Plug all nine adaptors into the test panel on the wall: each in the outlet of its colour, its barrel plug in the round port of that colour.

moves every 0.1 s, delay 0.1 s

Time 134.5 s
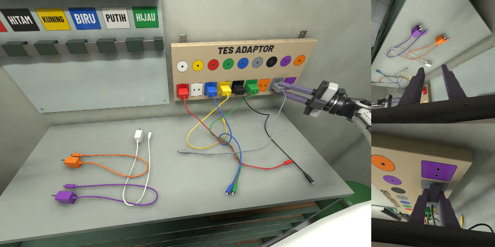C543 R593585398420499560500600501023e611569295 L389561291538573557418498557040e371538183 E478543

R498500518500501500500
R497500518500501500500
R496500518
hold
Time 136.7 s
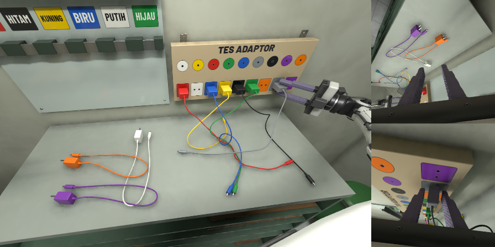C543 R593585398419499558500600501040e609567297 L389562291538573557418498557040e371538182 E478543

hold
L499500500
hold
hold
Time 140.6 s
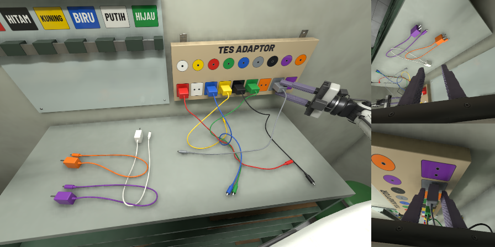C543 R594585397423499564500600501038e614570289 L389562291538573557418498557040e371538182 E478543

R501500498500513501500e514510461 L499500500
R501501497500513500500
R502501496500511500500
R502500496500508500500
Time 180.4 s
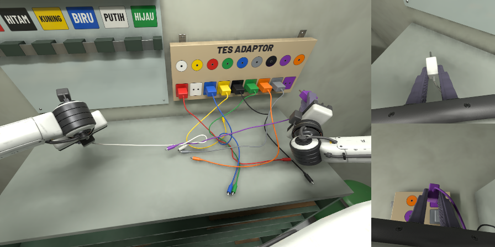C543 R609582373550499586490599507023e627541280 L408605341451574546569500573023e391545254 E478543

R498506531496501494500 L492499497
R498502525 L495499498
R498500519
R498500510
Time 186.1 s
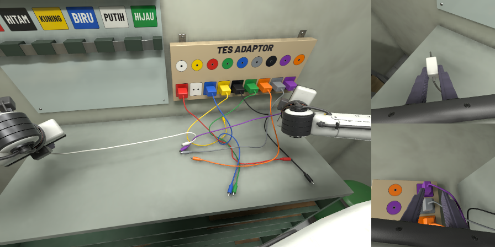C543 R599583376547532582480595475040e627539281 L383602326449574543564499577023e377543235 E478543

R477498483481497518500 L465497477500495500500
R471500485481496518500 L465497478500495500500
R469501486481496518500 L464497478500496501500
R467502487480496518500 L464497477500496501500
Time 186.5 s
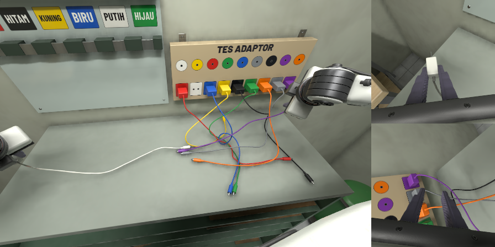C543 R590581368530564570459575449040e630532275 L368601316446575539559500581023e372541222 E478543

R465502487481497517500 L465497477500496500500
R462501487482497517500 L466497478500496500500
R462500487483497516500 L467497480500497500500
R466498488486497513500 L472497483500498500500
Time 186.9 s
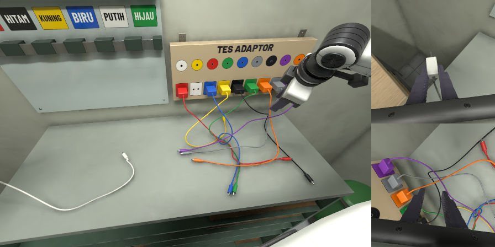C543 R575581362507587549446545429040e627536281 L352600306444574536554500584023e369541210 E478543

R470498490489497510500e490509518 L477497485
R477499493492498507500e493504513 L484498489500499501500
R485500496495499504500e494503509 L489499493
R493500498498500502500 L494500497500499500500
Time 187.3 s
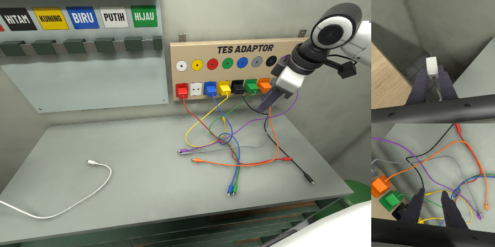C543 R562581357491594533444523420040e623541289 L342599299443574535552500585023e369540202 E478543

R498500499
hold
hold
hold
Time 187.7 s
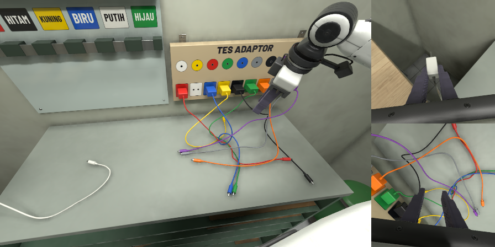C543 R560581357489594532444520420040e622541290 L340599298443574534551500586023e369540201 E478543

hold
hold
R500501501
hold
R500501500
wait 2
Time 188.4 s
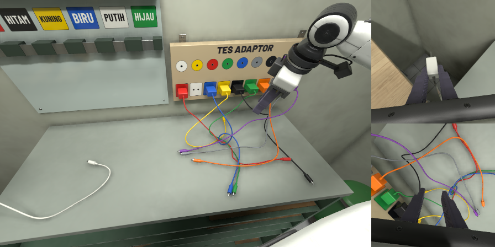C543 R560581357489594532444520420040e622541290 L341599298443574534551500586023e369540201 E478543

L500500499 B500500494
B500500481
L501499500 B500500463
R501500500 L502499502 B500500449
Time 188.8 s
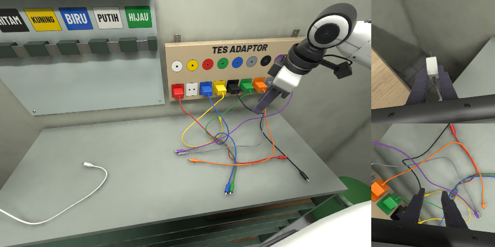C543 R560581357489594532444520420040e621541292 L341599298443574535551500586023e369540199 E478543

B500500443
R501500500 B500500446
B500500457
L499500499 B500500475
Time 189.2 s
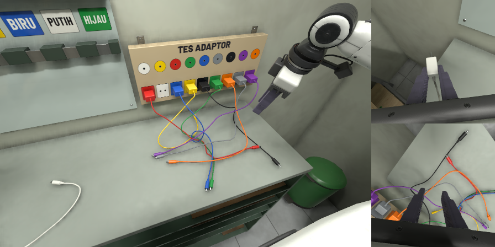C543 R560581357489594532444520420040e621541292 L341599299443574534551500586023e369540199 E478543

R499500500
R498500500 L498500498
hold
hold
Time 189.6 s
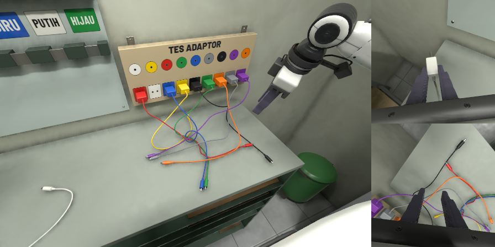C543 R560581357489594532444520420040e622541290 L340599298443574534551500586023e369540201 E478543

hold
L511500503501501499500
L524500507502501497500
L539500512504502495500
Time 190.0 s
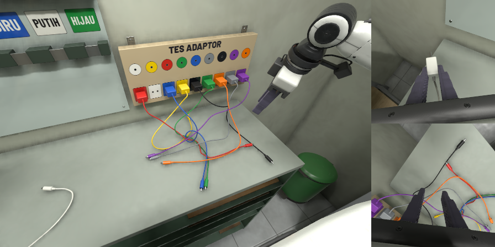C543 R560581357489594532444520420040e622541290 L344599299444575536552498585023e369540201 E478543

L550501517506503493500
L557501519507503491500
L560501520508504490500e501502514
L561501521509505489500e501501513
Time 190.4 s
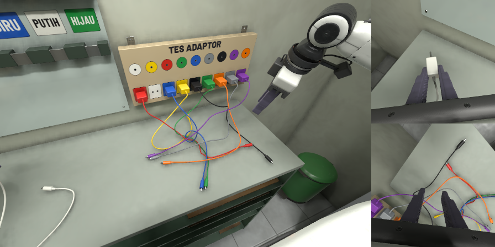C543 R560581357489594532444520420040e622541290 L366599307454576545555484582023e369542206 E478543

L560500521510506487500e502504512
L560500521510506486500e502505512
L561499521511506486500
L561496520512506486500
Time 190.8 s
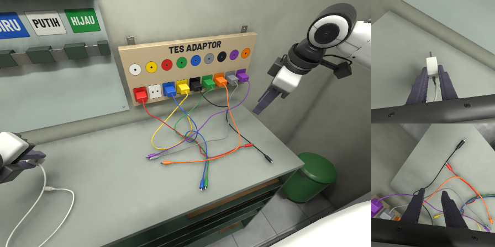C543 R560581357489594532444520420040e622541290 L393599316473575560556462574023e370543212 E478543

L560495519512506486500
L560493518512507486500e505511514
L560492517512507485500e506511515
L559489516512507485500e507517514
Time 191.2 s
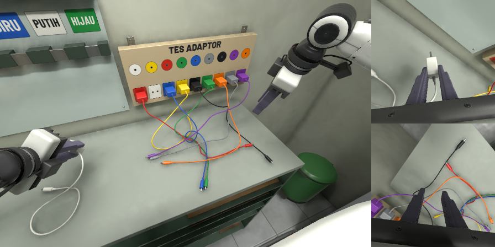C543 R560581357489594532444520420040e622541290 L419597325494566575551438559023e372548219 E478543

L559487515512506485500e508520515
L559486514513506485500e510521516
L557485512512506485500
L544487509509505488500
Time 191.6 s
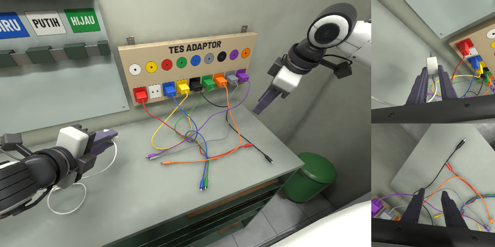C543 R560581357489594532444520420040e622541290 L445591332515550585540418541023e376556226 E478543

L532490506507504492500e512526506
L528492504506504494500e520546498
L526492504506503494500e533566491
L527491506506503493500e550576487
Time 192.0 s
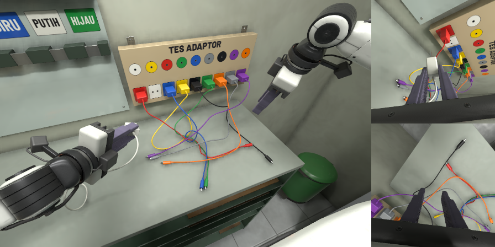C543 R560581357489594532444520420040e622541290 L460587335527539588531410530023e383570229 E478543

L531490509507503492500e569577487
L534489511508503491500e580566487
L533492519509503490500e569543493
L528497534510504488500e543518505
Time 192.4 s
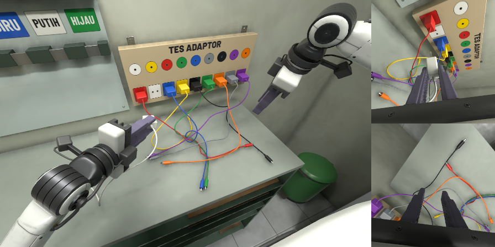C543 R560581357489594532444520420040e622542290 L474582339536525590520404519023e410601225 E478543

L518503545511505488500e522503515
L502507550510505489500
L490508549507504491500
L485505543504502494500
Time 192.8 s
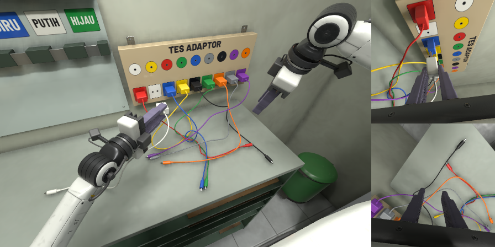C543 R560581357489594532444520420040e622541290 L479584359544505589504400503023e421604231 E478543

L487502535503501497500
L491500526501500499500
L493499517
hold
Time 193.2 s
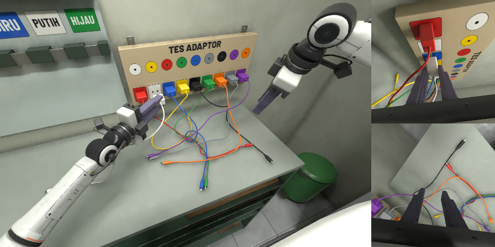C543 R560581357489594532444520420040e622541290 L475585373546500589500400500023e414593243 E478543

L498500502
L499500500
hold
hold
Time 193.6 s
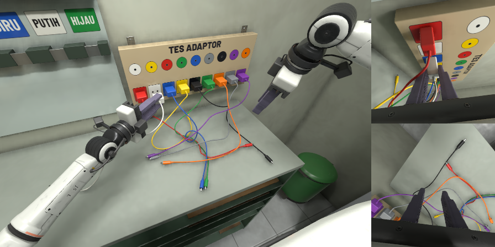C543 R560581357489594532444520420040e622541290 L474585374546500589500400500023e413591245 E478543

hold
hold
hold
L499499503
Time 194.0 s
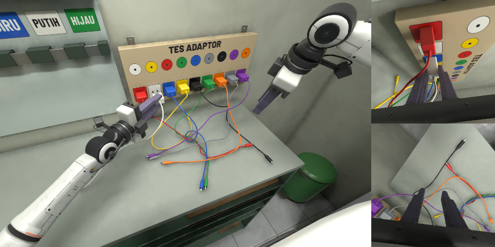C543 R560581357489594532444520420040e622541290 L474585374546500589500400500023e413591245 E478543

L498499506
L497499508
L496500509
L496500510
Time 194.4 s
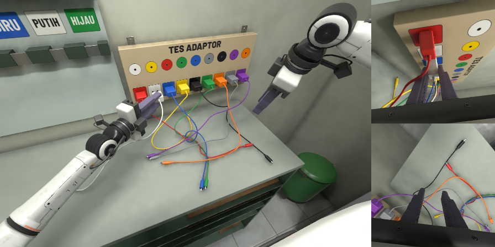C543 R560581357489594532444520420040e622541290 L473585376546500589500400500023e412589247 E478543

L496500510
L498500507500500501500
L498500505
hold
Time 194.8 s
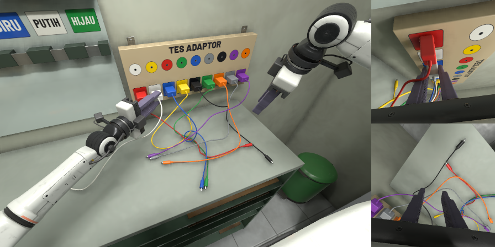C543 R560581357489594532444520420040e622541290 L472585379546500589500400500023e410585250 E478543

hold
L498500505
L498500507
L497500508
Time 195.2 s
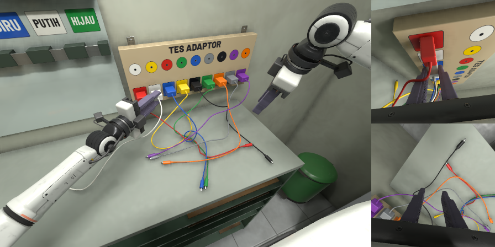C543 R560581357489594532444520420040e622541290 L472585379546500589500400500023e410584251 E478543

L497499509
L496499510
L496499512
L495500514
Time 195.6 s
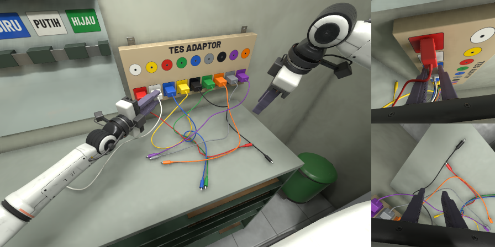C543 R560581357489594532444521420040e622542291 L472585381547500589500400500023e409581253 E478543

L494499516
L494499517
L493499518
L493499518
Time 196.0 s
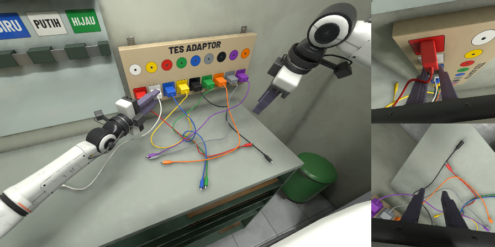C543 R560581357489594532444521420040e622542291 L471585382547500588500400500023e408578255 E478543

L491499520
L490499522
L500504504499500500500
hold
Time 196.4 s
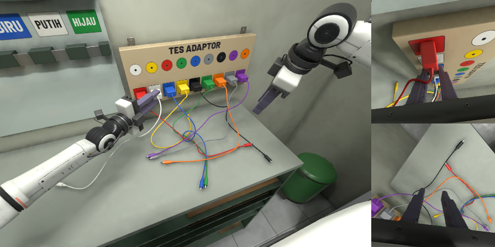C543 R560581357489594532444521420040e622542291 L471585382548500588500400500023e407574257 E478543

hold
hold
hold
L502504500499499500517
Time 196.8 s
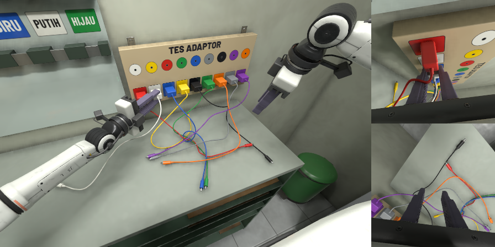C543 R560581357489594532444520420040e622541291 L471585381548499588499400500023e407575255 E478543

L503504497
L503504496
hold
L500500499500500500500
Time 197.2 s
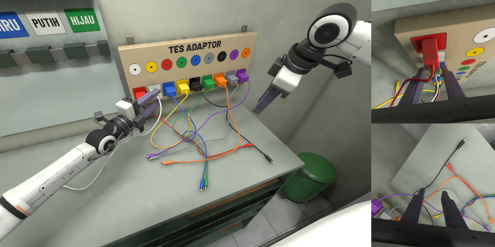C543 R560581357489594532444520420040e622541290 L472586380547500588500400500040e408579253 E478543

hold
L500500500
hold
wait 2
R490503497500499500486 L496500491
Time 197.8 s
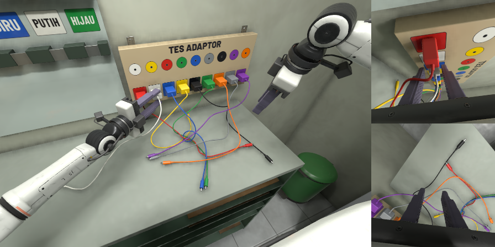C543 R560581357489594532444520420040e622541290 L472586380548500588500400500040e408579253 E478543

R477506493499497501500 L492500479
R461511488498493502500 L487498467499500499500
R449514484498489504500 L487491458499499498500e497536455
R442516481497486505500 L492480454499498497500
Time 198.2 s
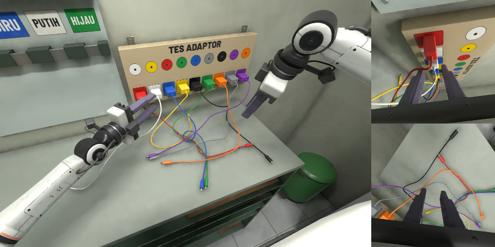C543 R547585353485595529449518416026e619544294 L468585369547501588499400502040e406587244 E478543

R440516480496484506500 L493472455498497495500
R439516480496482507500 L483473459497495494500
R439516480496481507500 L470478462497495493500e497512464
R440516479496482507500 L461484465497495492500e484502464
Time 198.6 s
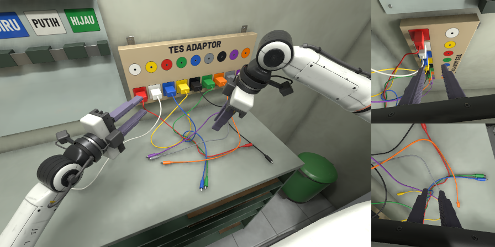C543 R521592344470594518471509405026e608553304 L462574350542501591492400505040e411602225 E478543

R440516479497482506500 L457488468496495492500e480497464
R441517480497483506500 L455491470496495491500e479494463
R443519481497486506500 L453493471496494491500e479491462
R452523484498490504500 L452495471495494491500
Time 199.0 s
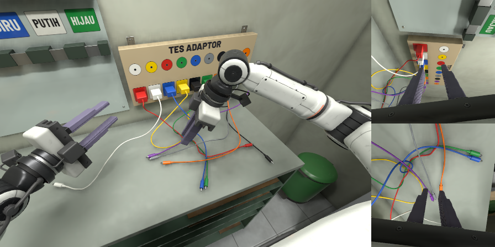C543 R494600334460591503497502400026e592561312 L443570335534502594479403510040e403601208 E478543

R464524488499493503500 L452495471495494491500
R480522493 L452495471496494491500e480480458
R494519498500499501500 L452495471496494491500e480474457
R499510500 L451495470495494491500e481469456
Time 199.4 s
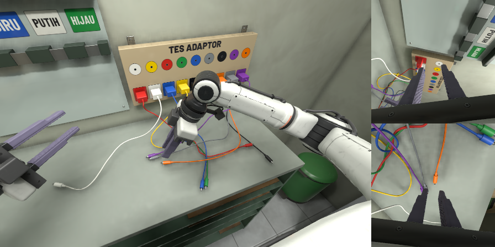C543 R481609329456590497506500400026e581569314 L422568322526505596466407514040e395594190 E478543

R501504500 L451496470495494491500e483463456
L452496470496494491500e487460457
L452496471497494492500e496469461
L452496472497495493500e509490470
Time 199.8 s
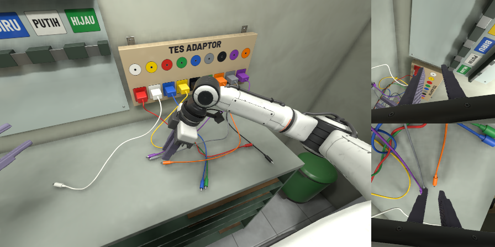C543 R481612330456590497506500400026e581570313 L401566308519509598454413517040e387579171 E478543

L453496472497495494500
L458496474498496495500
L465497479499497496500
L474498485499498497500
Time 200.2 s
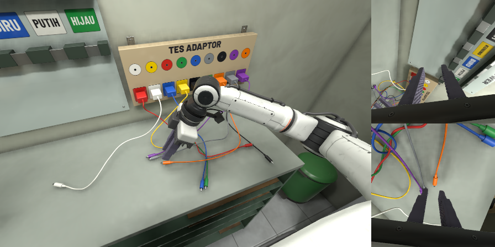C543 R481611330456590498506500400026e581570313 L383564296514511598446418517040e393578161 E478543

L483499490
L491499495500499499500
hold
L499500500
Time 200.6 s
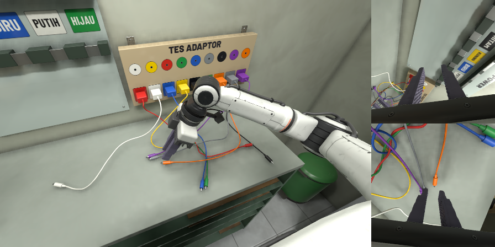C543 R481611330456590498506500400026e582570313 L377564292513512598444419517040e395580160 E478543

hold
hold
hold
R499499500
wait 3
R501505500
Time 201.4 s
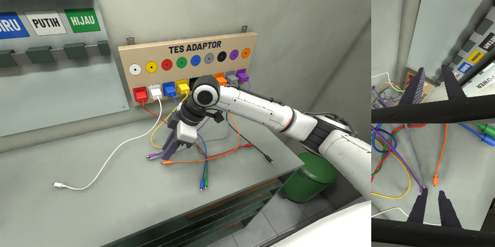C543 R481611330456590498506500400026e581570313 L377564292513512598444419517040e395580160 E478543

R501511500500499500500
R501518499500497500500
R501522498500496500500
R501520499
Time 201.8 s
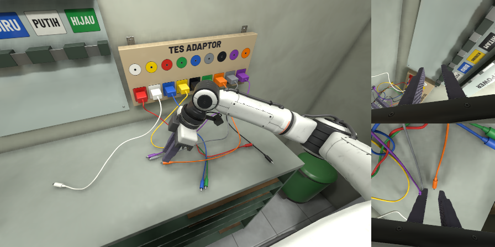C543 R481616329456590497508500400026e582571312 L377564292513512598444419517040e395580160 E478543

R500516500
R500512500
R500507500
R500503500
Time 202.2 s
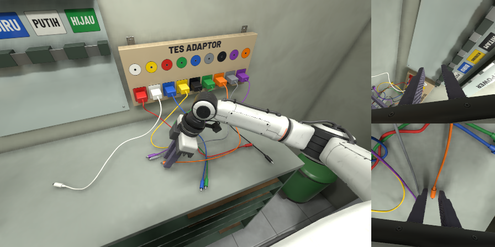C543 R482623329456590496510500400026e582574311 L377564292513512598444419517040e395580160 E478543

hold
hold
R500500500500500499474
hold
R500500500500500500500
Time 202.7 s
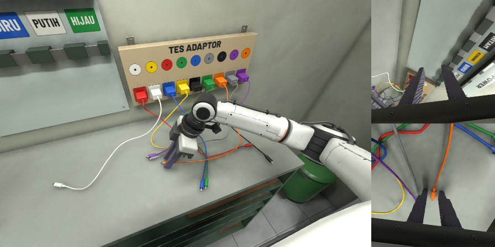C543 R482624329457590496510500400026e582574311 L377564292513512598444419517040e395580160 E478543

hold
hold
hold
hold
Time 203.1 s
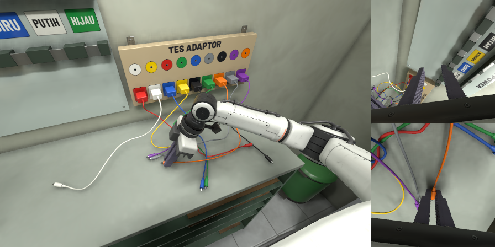C543 R482624329457590496510500400011e582574311 L377564292513512598444419517040e395580160 E478543

hold
hold
R500490500
R501477501
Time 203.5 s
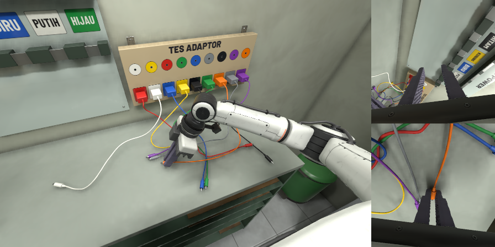C543 R482623329457590496510500400011e582574311 L377564292513512598444419517040e395580160 E478543

R503462504500501499500e499481510
R505452510500502498500
R513452523502506495500
R521458535503510492500
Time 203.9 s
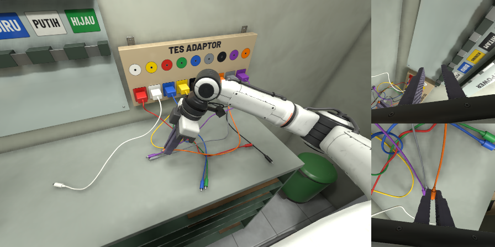C543 R484606333459591498507501400011e581567314 L377564292513512598444419517040e395580160 E478543

R526463542504512491500
R528467545505514491500
R530470545506516492500
R531471544507517492500
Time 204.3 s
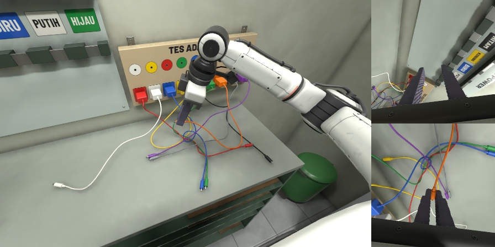C543 R495590351471595511488507401011e579556319 L377564292513512598444419517040e395580160 E478543

R533473544508518492500
R535475543508519493500
R539477541509520495500
R542479539509520496500
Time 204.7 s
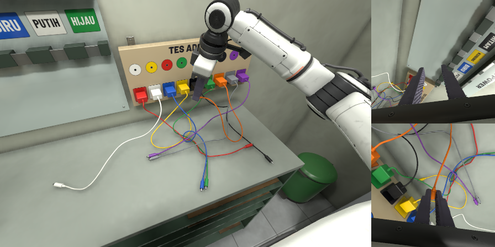C543 R510578370487595527462520410011e579547321 L377564292513512598444419517040e395580160 E478543

R544481536509520496500
R547483533509520497500
R550484529510520498500e518492494
R552485526510520499500e521492492
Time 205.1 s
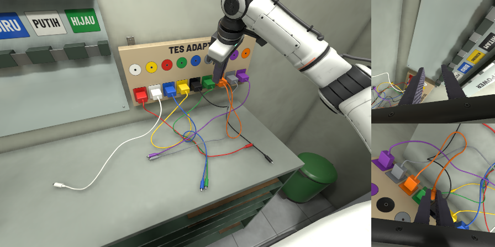C543 R530570386501591542438533429011e583543320 L377564292513512598444419517040e396580160 E478543

R553484524509519500500
R553483524508518501500
R551482525508516501500
R546483527507514501500
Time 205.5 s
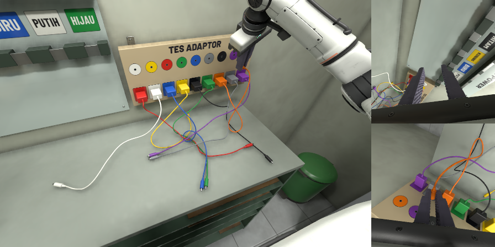C543 R553563397514585551421541454011e591540317 L377564292513512598444419517040e395580160 E478543

R531489531505509501500
R516497532503505501500
R503502527502502500500
R497504519
